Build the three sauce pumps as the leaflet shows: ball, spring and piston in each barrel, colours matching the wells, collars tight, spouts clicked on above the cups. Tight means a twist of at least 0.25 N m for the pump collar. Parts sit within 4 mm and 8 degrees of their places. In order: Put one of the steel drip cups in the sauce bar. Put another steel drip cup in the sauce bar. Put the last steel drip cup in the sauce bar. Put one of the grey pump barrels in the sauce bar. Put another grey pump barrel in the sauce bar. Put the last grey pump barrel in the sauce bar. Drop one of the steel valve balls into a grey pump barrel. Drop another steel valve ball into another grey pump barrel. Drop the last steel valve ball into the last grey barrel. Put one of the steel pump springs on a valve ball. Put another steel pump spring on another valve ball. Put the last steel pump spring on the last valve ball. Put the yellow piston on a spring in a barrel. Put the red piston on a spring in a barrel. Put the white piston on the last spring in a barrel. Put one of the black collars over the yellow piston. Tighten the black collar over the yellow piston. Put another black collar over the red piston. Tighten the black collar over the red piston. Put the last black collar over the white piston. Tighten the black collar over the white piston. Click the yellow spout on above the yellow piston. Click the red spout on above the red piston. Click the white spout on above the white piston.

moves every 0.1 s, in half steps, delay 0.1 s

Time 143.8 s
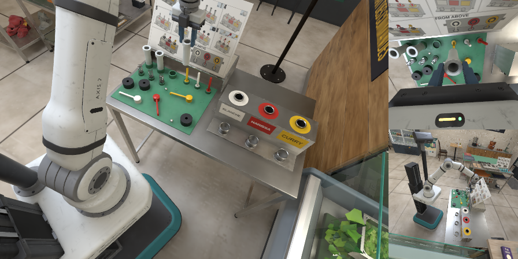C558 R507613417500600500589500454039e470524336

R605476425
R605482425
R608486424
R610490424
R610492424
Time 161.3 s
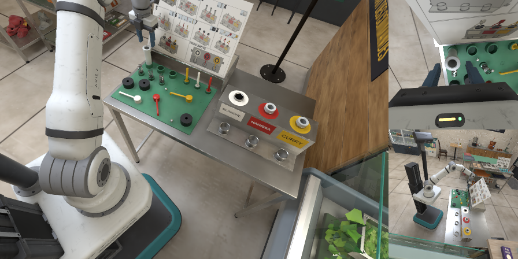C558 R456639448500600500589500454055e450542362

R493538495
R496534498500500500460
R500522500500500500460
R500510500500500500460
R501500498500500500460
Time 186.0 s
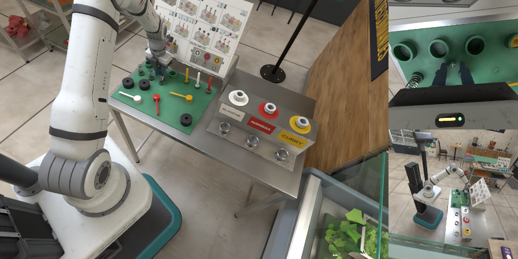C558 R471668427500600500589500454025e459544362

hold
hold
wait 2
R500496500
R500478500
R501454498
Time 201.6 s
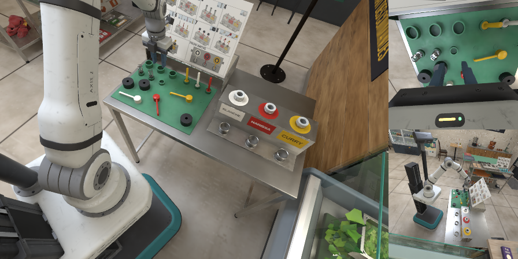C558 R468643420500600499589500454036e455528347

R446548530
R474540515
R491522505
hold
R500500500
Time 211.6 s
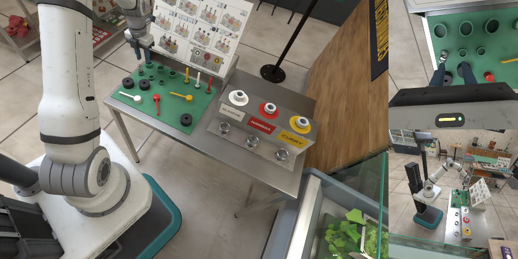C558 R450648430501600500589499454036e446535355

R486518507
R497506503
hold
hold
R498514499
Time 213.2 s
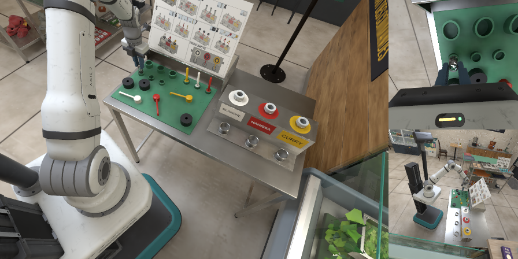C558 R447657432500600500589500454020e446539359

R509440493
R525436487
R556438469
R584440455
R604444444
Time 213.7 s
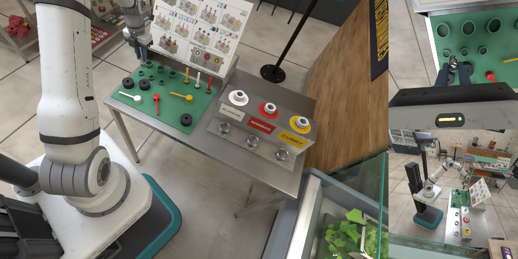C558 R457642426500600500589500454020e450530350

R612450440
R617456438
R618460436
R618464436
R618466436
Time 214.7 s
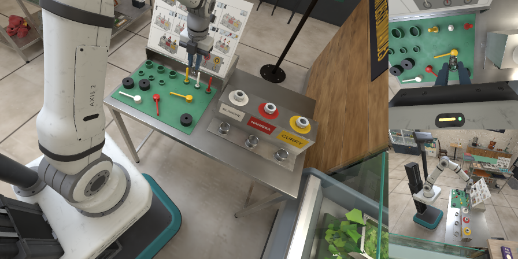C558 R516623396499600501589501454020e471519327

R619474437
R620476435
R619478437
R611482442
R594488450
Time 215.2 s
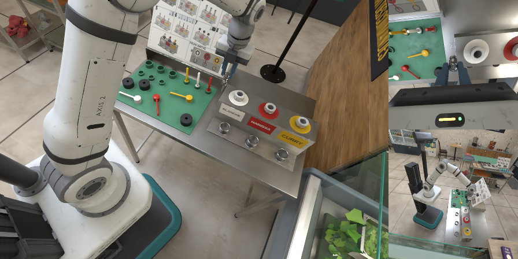C558 R546618380499600501589501454020e483522321

R569500464498500499500
R544506477
R520508489
hold
hold
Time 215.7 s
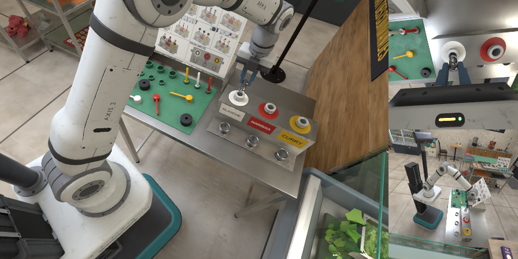C558 R556618375500600500589500454020e488524321

R499500502
hold
R499504502
R499514502
R499524502
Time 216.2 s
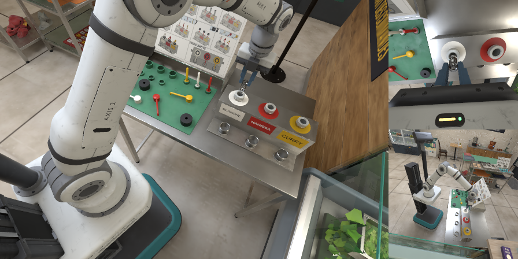C558 R556619375500600500589500454020e489524321

R499528502
R499536502
R500546500
R500550500
R500540500
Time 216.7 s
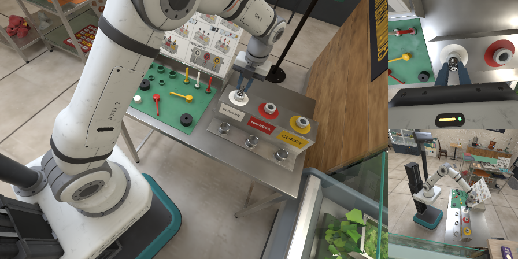C558 R556629375500600500589500454020e491527323

R500524500
hold
hold
hold
R498500499500500500510
hold
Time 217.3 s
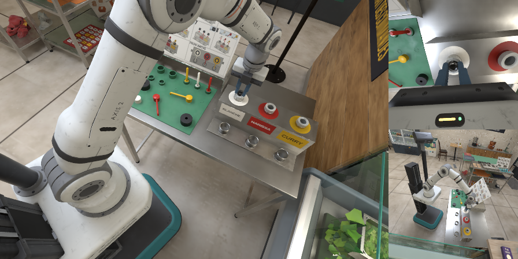C558 R556633375500600500589500454020e492528324

hold
R500498500
R500496500
R498486504
R492476508
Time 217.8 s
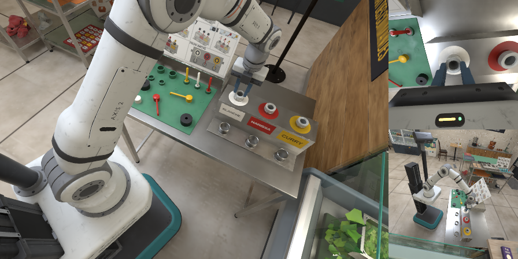C558 R556632375500600500589500454030e492528324

R473474523
R452482543500500500494
R430494564
R416504578
R408510585
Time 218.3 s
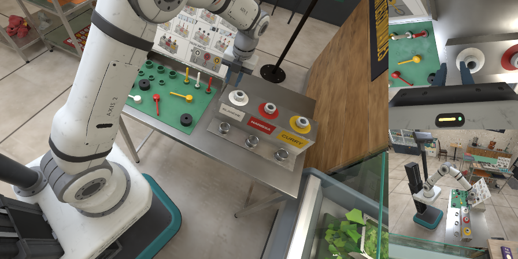C558 R543628387500600500589500454024e485526328

R406514586
R406518586
R408520585
R408524585
R412528582
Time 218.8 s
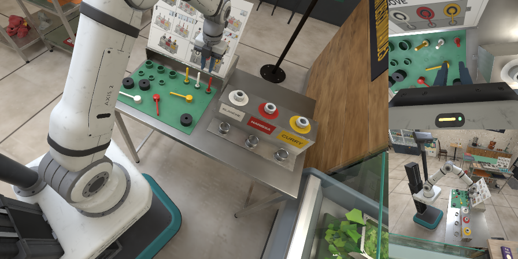C558 R519633409500600499589500454024e477529339

R420532573
R433534561
R455536540
R476532522
R492518508
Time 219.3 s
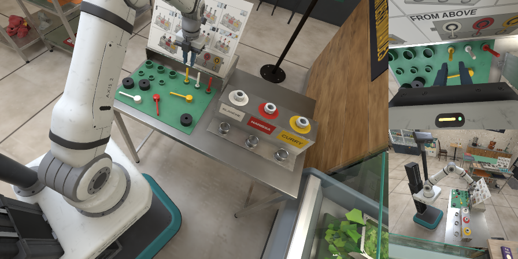C558 R504642422500600499589500454024e472534349

R497506501
R500500500
hold
hold
R499512502
R501526503
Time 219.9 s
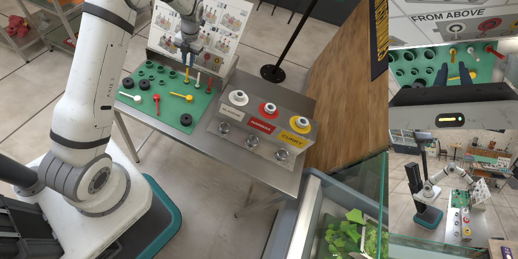C558 R504643422500600500589500454024e472535349

R501538503
R500542500
R498538499
R500530500501500498476
R500514500
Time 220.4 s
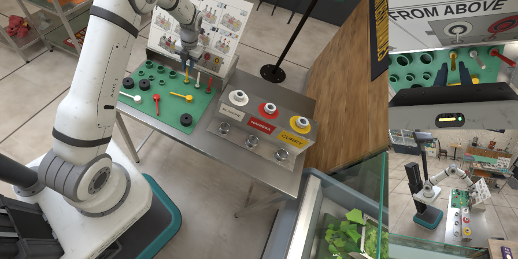C558 R504652423500600500589500454024e474539353

R500504500
hold
R500500500
hold
R500496500
R500478500
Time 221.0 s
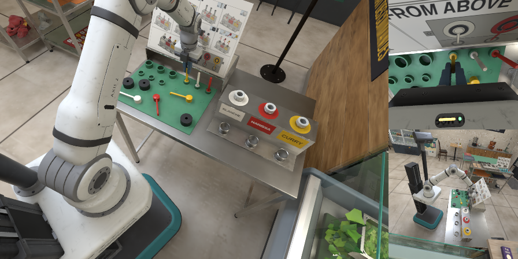C558 R504653423500600500589500454008e474539353

R501452498
R504420495
R514398488
R533388477
R553392461
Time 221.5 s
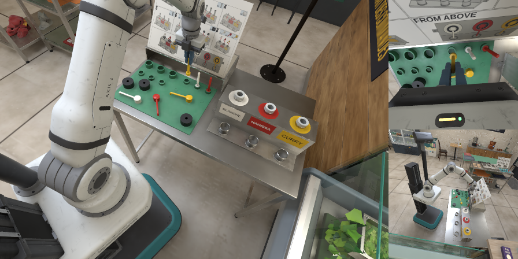C558 R507633420501600500589500454008e472531345

R574406446
R588424435
R598442426
R603456424
R608468424
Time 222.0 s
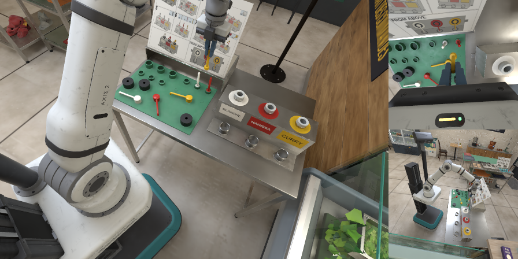C558 R529615405500600501589500454008e478525332

R608476422
R611484421
R612488419
R611494421
R609496420
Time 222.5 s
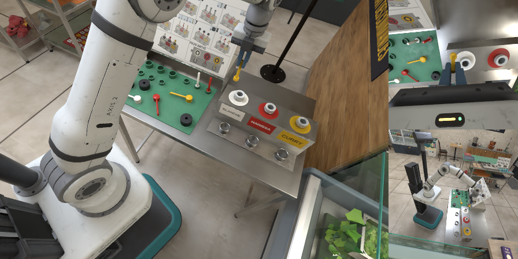C558 R557611385500600501589500454008e490527325

R609500420
R612498419
R611500421
R611500421
R611502421
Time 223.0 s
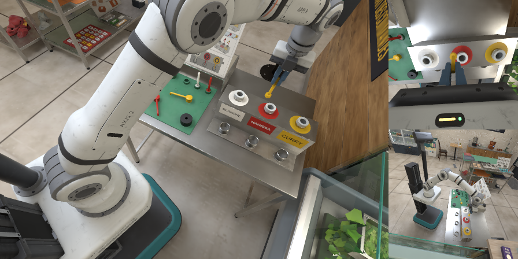C558 R585611365500600501589500454008e505535319

R609502420
R602504428
R587504437
R565508453
R541508469
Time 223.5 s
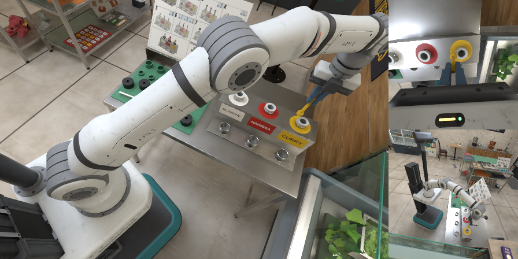C558 R609612348500600501589500454008e522551314

R519506486
hold
hold
R500498500
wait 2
R500508500499500502500
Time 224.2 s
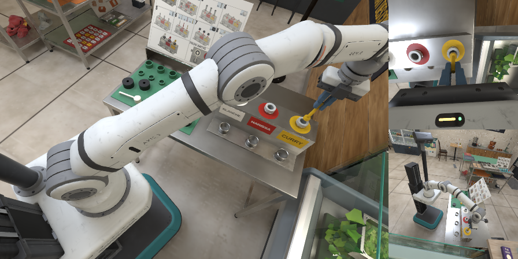C558 R612613347501600500589500454008e524553314

R500518500
R502528501
R500530500
R500540500
R500546500
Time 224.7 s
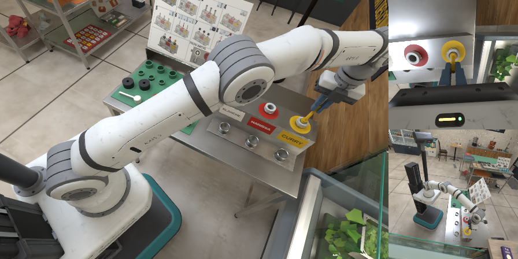C558 R612618347500600500589500454008e525555314

R500544500
R500530500
R498514499
hold
hold
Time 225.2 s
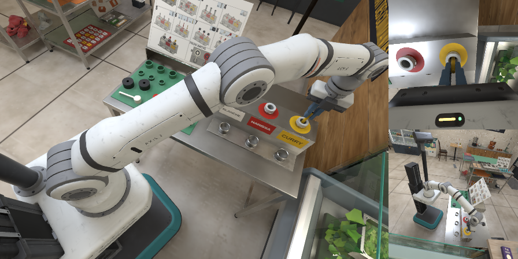C558 R612626347500600500589500454008e525556314

hold
R500500500
R500500500500500500514
hold
hold
hold
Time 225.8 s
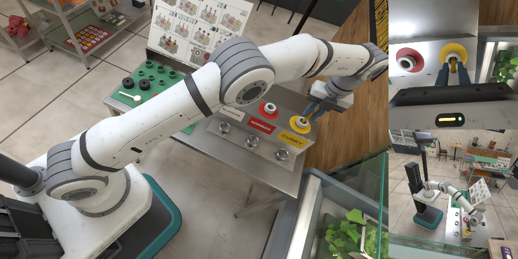C558 R612626347500600500589500454022e525556315

R500488500
R500466500
R497450501
R491448505
R475460518
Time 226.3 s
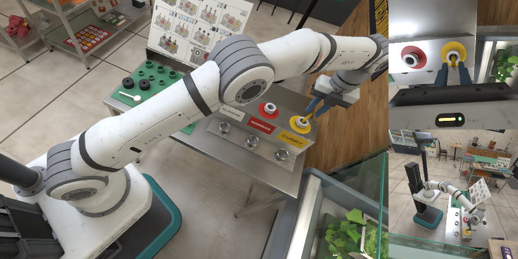C558 R611618347500600500589500454022e524554314

R452474538
R425490560
R405508573
R398520579
R394524582
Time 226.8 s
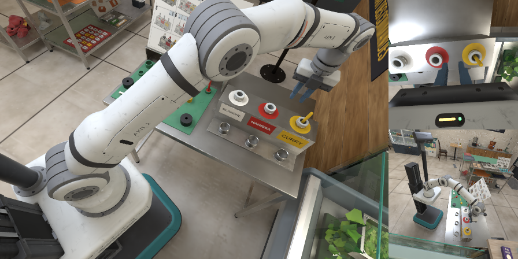C558 R593617361500600500589500454022e511541319

R396526582
R395528580
R397530581
R397530581
R397534581
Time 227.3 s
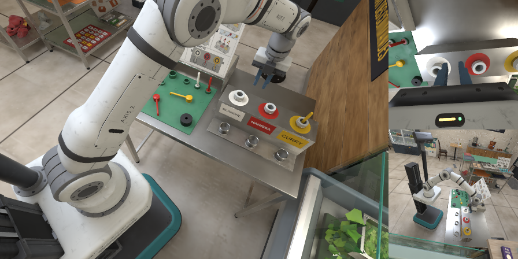C558 R566625382500600500589500454022e498533327

R398534579
R398536579
R400540580
R406544576
R416546567
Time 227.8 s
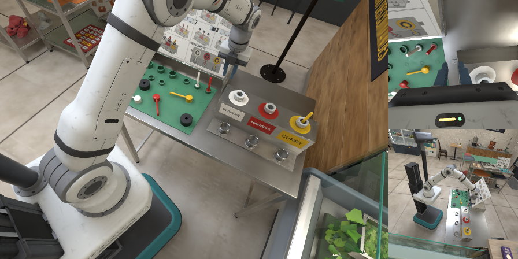C558 R541634401500600499589500454022e488533337

R435542551
R459536531
R479526513
hold
R499502502
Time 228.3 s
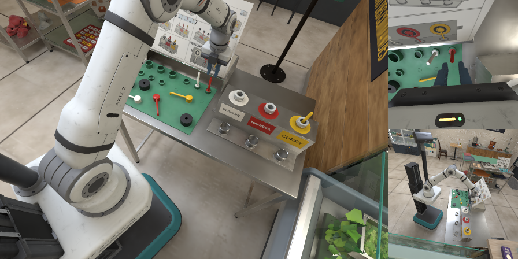C558 R531642409500600500589500454022e485536343

hold
hold
R499512502
R497524503
R497538503
R499542502
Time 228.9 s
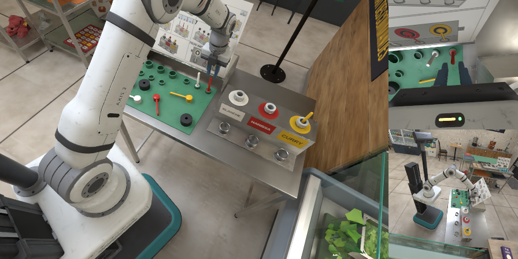C558 R531645409500600500589500454022e486537345

R500540500
R500530500503500499478
R500516500
R501504498500500500500
hold
